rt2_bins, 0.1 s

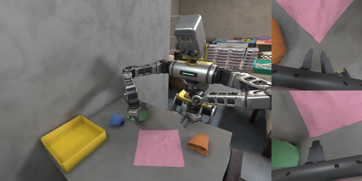R 496 -129 85, -4 8 -100, 89 45 0, 0. L 309 82 57, 7 -29 -95, -39 -89 24, 22. Base. Camera 943 330 637, -63 -63 -45, -68 73 -8

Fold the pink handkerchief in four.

0 130 127 131 129 129 130 255 129 129 131 133 126 120 204 128 128 128
